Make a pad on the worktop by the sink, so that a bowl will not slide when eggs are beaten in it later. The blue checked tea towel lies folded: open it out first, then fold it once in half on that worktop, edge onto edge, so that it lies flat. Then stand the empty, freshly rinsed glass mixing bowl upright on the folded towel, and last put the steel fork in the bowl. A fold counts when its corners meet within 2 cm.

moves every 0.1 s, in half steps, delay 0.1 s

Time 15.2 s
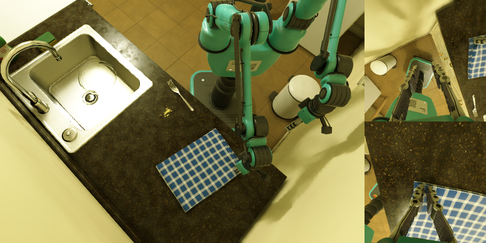C568 R570756295500600500417500445007e559648390 L619720334500600499417500444036e635619432

hold
R498494501500500500510
R498492501500500500506
hold
R501496502499500498491
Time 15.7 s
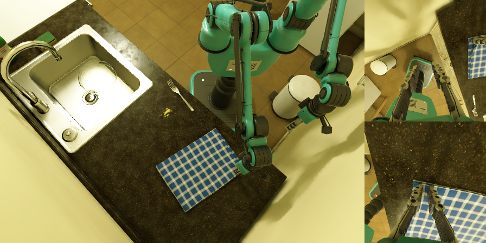C568 R570756295500600500417500445014e558648390 L619720334500600500417500444036e635619432

R501496502499500498493
hold
hold
hold
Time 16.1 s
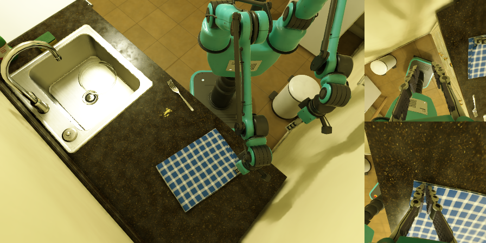C568 R570756295501600500416500445005e558648390 L619720334500600499417500444036e635619432

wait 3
R500496503
hold
R500494503
hold
hold
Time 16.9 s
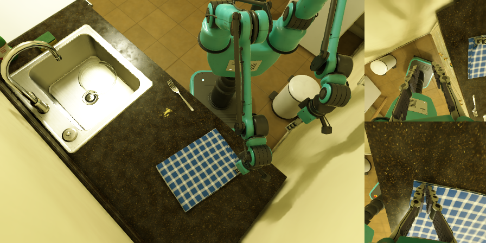C568 R570755295501600500417500445004e558648390 L619720334500600500417500444036e635619432

R501498502500500500495
hold
hold
hold
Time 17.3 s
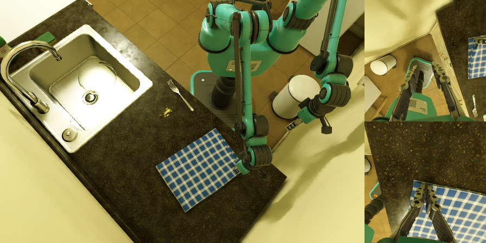C568 R570755295501600500416500445002e558648390 L619720334500600499417500444036e635619432

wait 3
R500504503
R500510503500502500512
hold
R498508501500500500500
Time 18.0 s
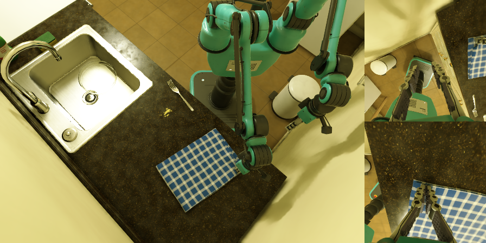C568 R570756295501600500416500445005e558648390 L619720334500600499417500444036e635619432

hold
R500498503500500500493
R501498502500500500493
R501498502500500500493
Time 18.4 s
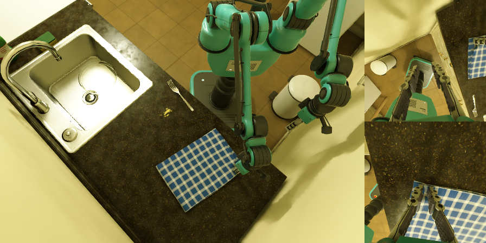C568 R570757295501600500416500445011e558648390 L619720334500600499417500444036e635619432

R501496502500500500495
hold
hold
hold
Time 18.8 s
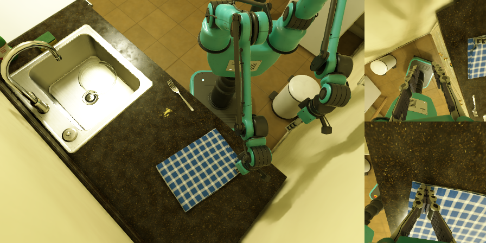C568 R570757295500600500416500445000e558648390 L619720334500600500417500444036e635619432

hold
R498474501
R498456501500500500521
R500452503
R500466503500502500535
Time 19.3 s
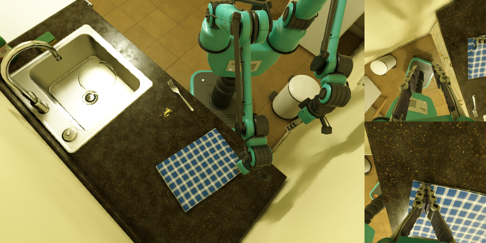C568 R570751295500600500416500445000e558646391 L619720334500600500417500444036e635619432

hold
hold
R501496502
hold
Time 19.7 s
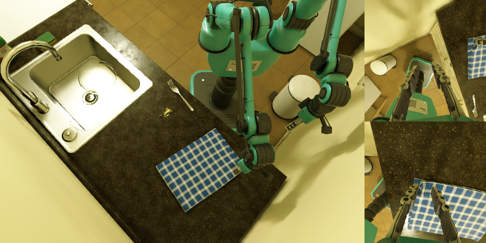C568 R570750295500600500416500446035e558645392 L619720334500600500417500444036e635619432

hold
R500496503
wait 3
R500516503504498495500
R501534504507496490500
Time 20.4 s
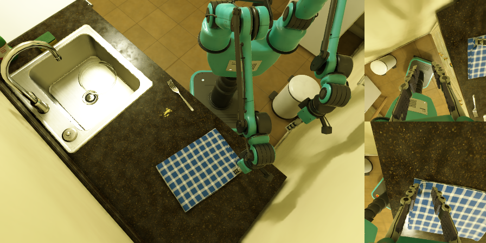C568 R570750295501600500416501446035e558646392 L619720334500600499417500444036e635619432

R498538504507498490500
R500528503
R500514503
hold
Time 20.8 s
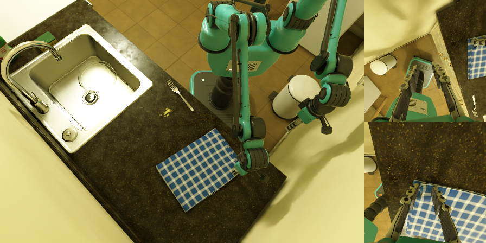C568 R570756296506600504417507445035e557649389 L619720333500600500417500444036e635619432

hold
hold
hold
R501500502500500500496
R502500503500500500492
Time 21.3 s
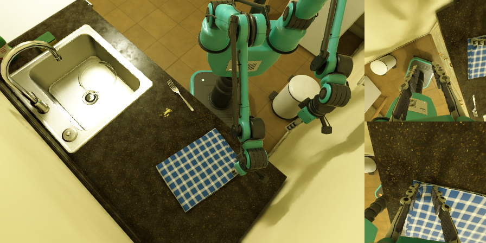C568 R570756296505600504417506445035e557649389 L619720334500600499417500444036e635619432

hold
R502500503500500500490
hold
R504500502502500499496
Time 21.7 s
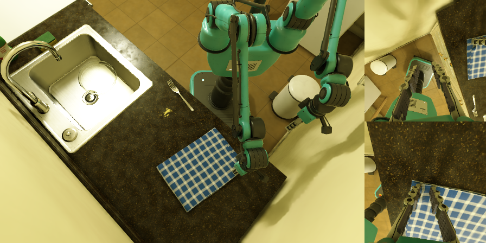C568 R570756296505600503417506445025e557649389 L619720334500600499417500444036e635619432

hold
R504502502499500498490
R504502505499500498490
R504500505500500500494
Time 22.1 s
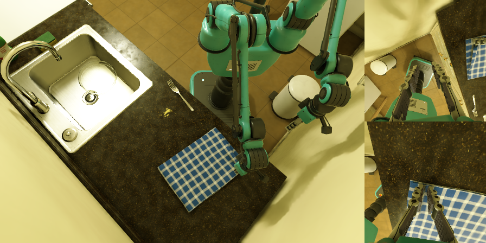C568 R570757296506600503417507445011e557649389 L619720334500600499417500444036e635619432

R502498503500500500494
R501498502500500500494
R501496502
hold
hold
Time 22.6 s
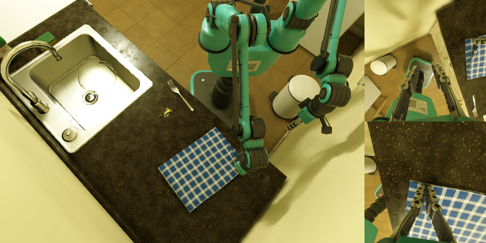C568 R571757296506600504417507445002e557649389 L619720334500600499417500444036e635619432

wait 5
R501494502
R501490502
hold
hold
hold
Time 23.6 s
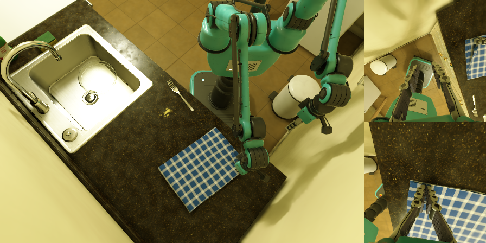C568 R571756296506600504417507445002e557649389 L619720334500600500417500444036e635619432

hold
R498500501
R498502501
hold
R500500503500500500510
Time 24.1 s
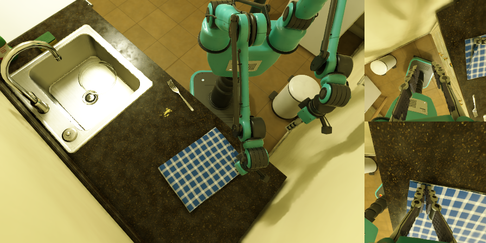C568 R571756296506600504417507445002e557649389 L619720334500600500417500444036e635619432

hold
hold
hold
R501496502500500500494
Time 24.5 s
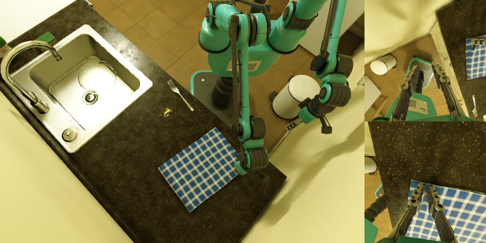C568 R571756296506600504417507445013e557649389 L619720334500600499417500444036e635619432

R501498502500500500494
R501498502500500500494
R500498503500500500495
hold
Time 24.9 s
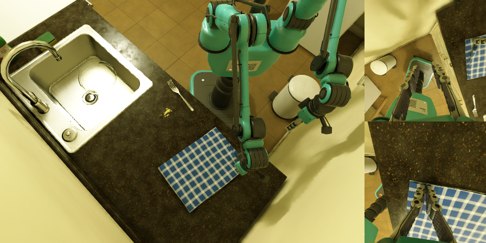C568 R571757296506600504417507445003e557649389 L619720334500600500417500444036e635619432

hold
hold
R500496500
hold
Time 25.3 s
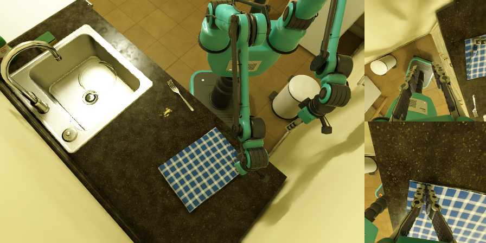C568 R571756296506600504417507445002e557649389 L619720334500600499417500444036e635619432

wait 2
R478468514500524503500
R454438526498548507500
R435418537496566508500
R429416539496572508500 L497498502
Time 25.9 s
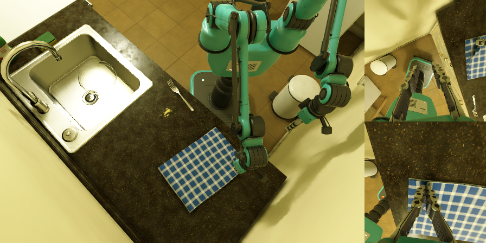C568 R565749299504600502407504465002e555643394 L619720334500600500417500444036e635619432

R427428539498576507500 L487504492
R425440537499578506500 L471514477500498500500
R419456539501582504500 L449524458
R418466540501584502500 L431532446500498500500
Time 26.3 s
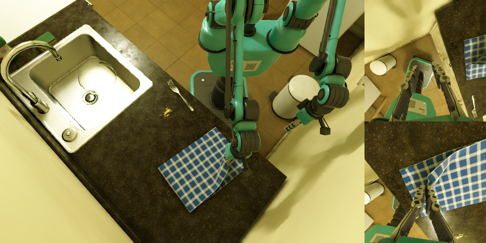C568 R552738306500600499401501510002e550634403 L615722330500600500417500444036e633621427

R416472541500586500500 L421538439500498500500
R415476542500586500500 L417540437500498500500
R416476544501586502500 L419540436500496500500
R416476544503586500500 L419540436
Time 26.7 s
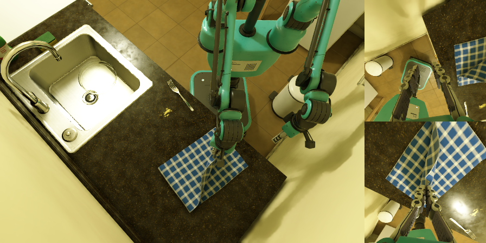C568 R539734311501600499415501553002e545629410 L603728320501600500418501443036e627628414

R417476543503586500500 L421540436
R419476539500582500500 L422542438498498501500
R444482528500558500500 L429544443
R470488517500532500500 L435546448500498503500
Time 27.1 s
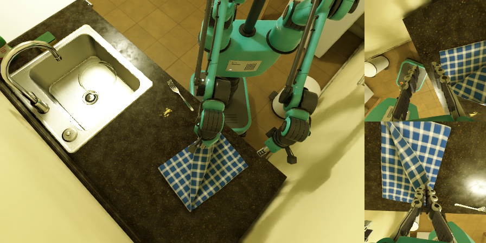C568 R524731318501600500451501587002e541626415 L589736309501600501419501441036e619639402

L443550455
L449552460
L454554467
L458552473
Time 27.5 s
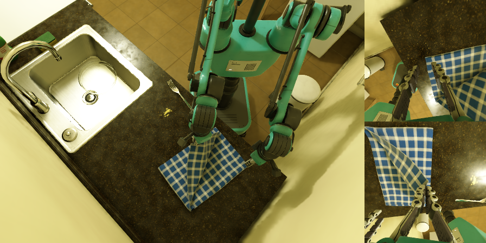C568 R522730319501600500459500591002e541626415 L579745301500600501419501441036e614650394

L473536483
hold
hold
hold
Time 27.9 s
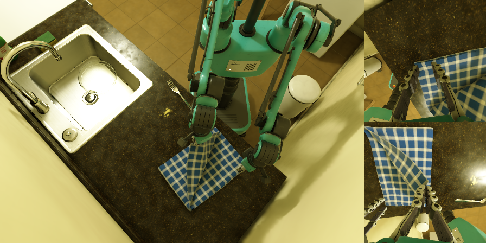C568 R522730319501600500459500591002e541626415 L574752297500600501419500441036e611655391

hold
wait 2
R504496502
L504496502
hold
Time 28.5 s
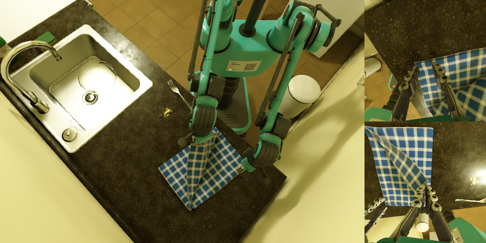C568 R522730319501600500459500591002e541626415 L574752298500600501419500441036e612655391

hold
hold
L500512507499496498500
L498526511499492498500
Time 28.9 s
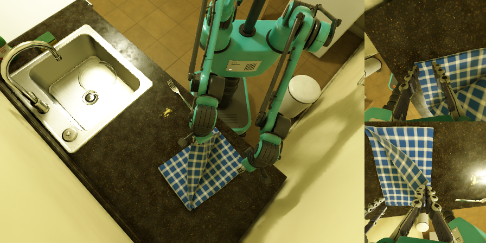C568 R522730319501600500459500591002e541626415 L574752298500600500420500441036e612655391

L497530510499492498500
L498522507
L501512504
hold
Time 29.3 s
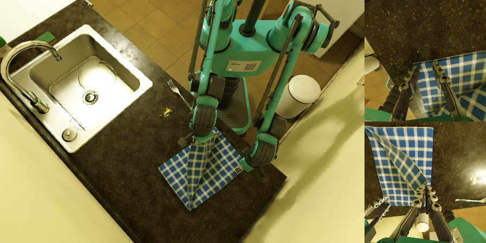C568 R522730319501600500459500591002e541626415 L574757299501600500422500438036e611656391

hold
R503498500
hold
L501500502500500500496
hold
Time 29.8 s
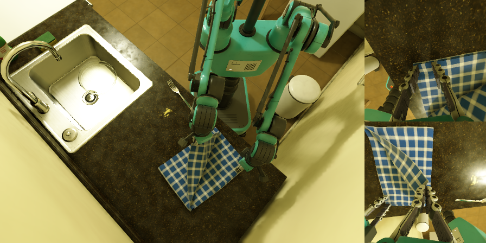C568 R522730319501600500459500591002e541626415 L574757299500600500422500438036e611656391

L501500502500500500490
hold
hold
R502496503 L502500503500500500497
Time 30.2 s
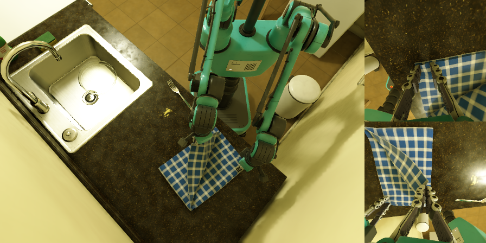C568 R522730319501600500459500591002e541626415 L573757299500600500422500438024e611656391

L501500502500502500495
L501500502500500500500
L503500500500500500490
L503500500500500500490
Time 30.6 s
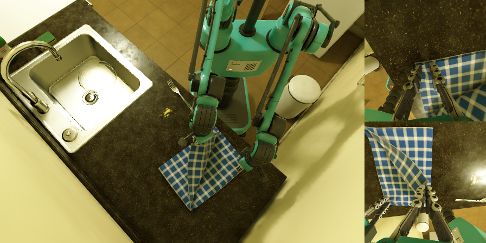C568 R522730319501600500459500591002e541626415 L573757299500600500422500438012e611656391

L504500502500500500494
L502498503500500500494
L502496503
L501494502500500500495
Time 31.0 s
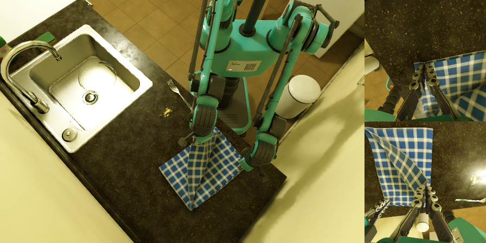C568 R522730319501600500459500591002e541626415 L574757299500600500422500438003e611656391

L501492502
hold
hold
hold
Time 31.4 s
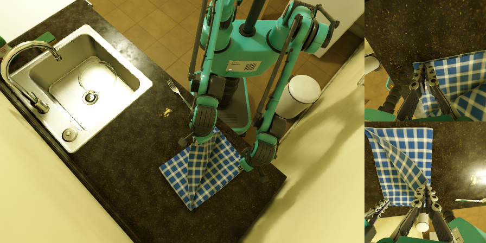C568 R522730319501600500459500591002e541626415 L573757299501600500422500438002e611656391

L502484503
L502470503
L502458503
L501458502
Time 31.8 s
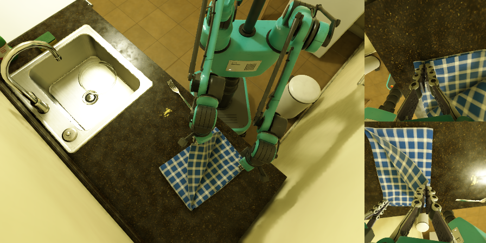C568 R522730319501600500459500591002e541626415 L573753299501600500422500438002e611654392

L503470500
hold
hold
hold
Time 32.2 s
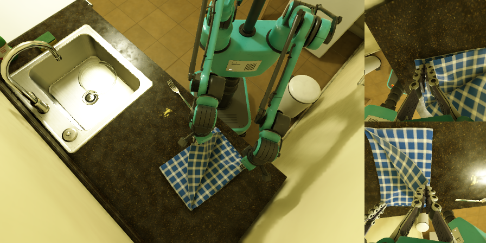C568 R522730319501600500459500591002e541626415 L574750299501600500422500438002e611653392

hold
L502500503
L502506503500500500534
hold
L501502502
hold
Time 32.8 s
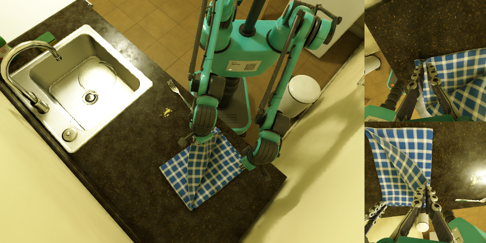C568 R522730319501600500459500591002e541626415 L574751299501600500422500438030e611653392

hold
hold
L507512500498506501495
L510528497500510503500
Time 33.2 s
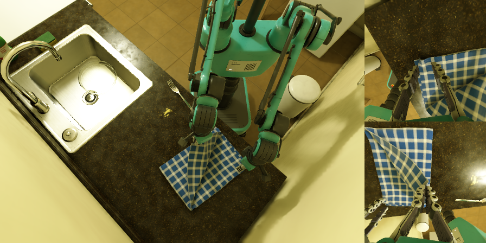C568 R522730319501600500459500591002e541626415 L574752299500600500421500439036e611653392

L509534496
L506528498
L503516500500502500500
hold
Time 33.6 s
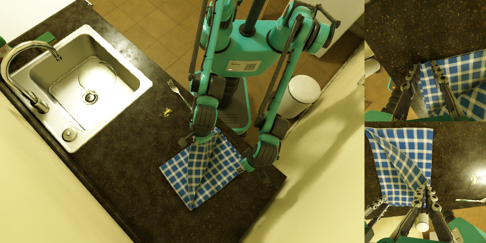C568 R522730319501600500459500591002e541626415 L575757298500600500419500441031e611656390

hold
hold
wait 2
L503502500500500500496
L503502500500502500490
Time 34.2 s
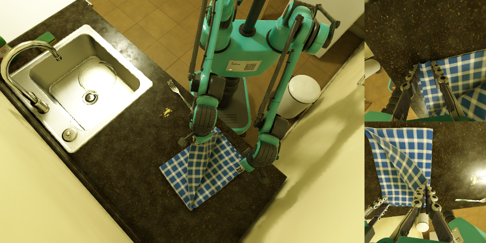C568 R522730319501600500459500591002e541626415 L575757298500600500419500442031e611656390

L503502500500500500490
hold
L502502503500500500497
L502502503500500500495
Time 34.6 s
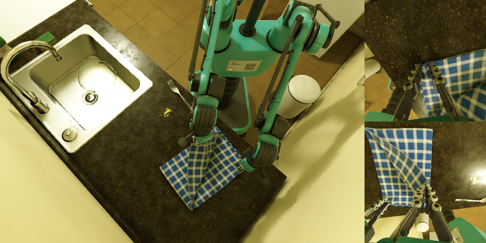C568 R522730319501600500459500591002e541626415 L575757298500600500418500442017e611656390

hold
L501502502500500500495
L501500502
L503498500
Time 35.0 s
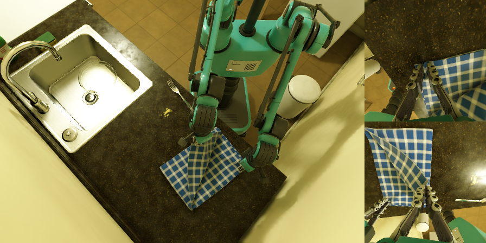C568 R522730319501600500459500591002e541626415 L575757298500600500418500442012e611656390

L503496500
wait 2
L502496503500500500494
L502496503500500500494
L501496502500500500494
L501496502500500500495
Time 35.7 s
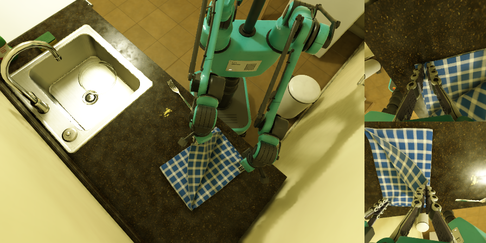C568 R522730319501600500459500591002e541626415 L575757298500600500418500442003e611656390

hold
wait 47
L504492502497500502500
L505488504495500504525
L505488504
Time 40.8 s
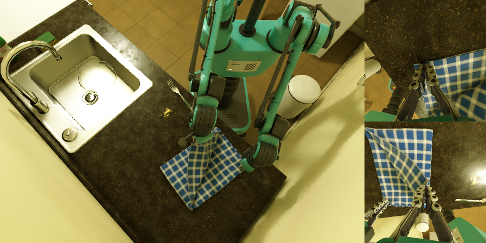C568 R522730319501600500459500591002e541626415 L575756298499600499418499442003e612655391

hold
hold
hold
L501504502
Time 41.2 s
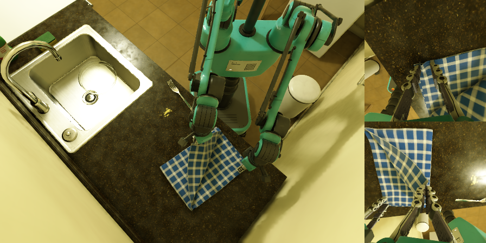C568 R522730319501600500459500591002e541626415 L575756298498600498418497442028e612654391

L501510502
L501510502
hold
hold
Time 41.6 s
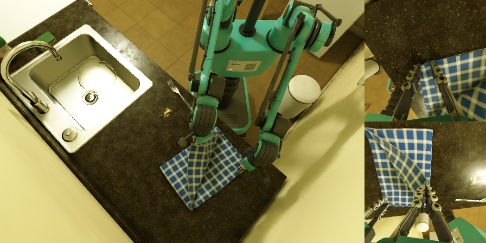C568 R522730320501600500459500591002e541626415 L575757298498600498418498442028e612655391

hold
L501502502500500503495
L501502502500500503490
L503502500498500501490
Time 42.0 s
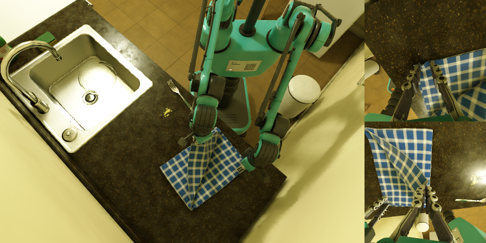C568 R522730319501600500459500591002e541626415 L575757298498600498418497442018e612655391

L503502500498500501497
hold
L501502502500500500497
hold
